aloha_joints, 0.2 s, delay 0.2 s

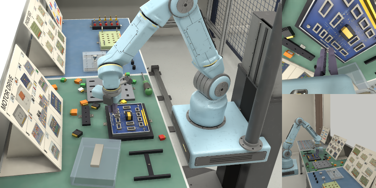R joints -20 23 -13 121 -13 48 -60, 455 52 64, -7 -10 -99, -82 57 0, 7. Torso joints 420. Base. Camera 558 1150 852, -15 -83 -54, -99 16 4
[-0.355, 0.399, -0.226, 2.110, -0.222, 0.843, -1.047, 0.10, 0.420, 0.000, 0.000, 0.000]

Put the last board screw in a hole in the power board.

[-0.373, 0.383, -0.070, 2.132, -0.161, 0.736, -1.189, 0.00, 0.420, 0.000, 0.000, 0.000]
